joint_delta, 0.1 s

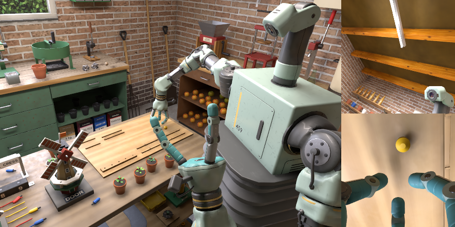R joints 76 100 -119 83 111 -54 -80, 187 -702 76, 2 -5 -100, 27 96 -5, 30, tips 0 -23 147, 20 12 147, -20 12 147. L joints 15 22 -10 135 -30 34 -88, 340 115 573, 5 -56 82, -6 82 57, 142, tips 0 82 147, 71 -41 147, -71 -41 147. Torso joints 496. Base. Camera 521 515 813, -28 -83 -48, -96 29 5

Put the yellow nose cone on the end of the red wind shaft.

R496501444446595535411501t500500500i500500500m500499500 L500499500499500502499500 B500500500
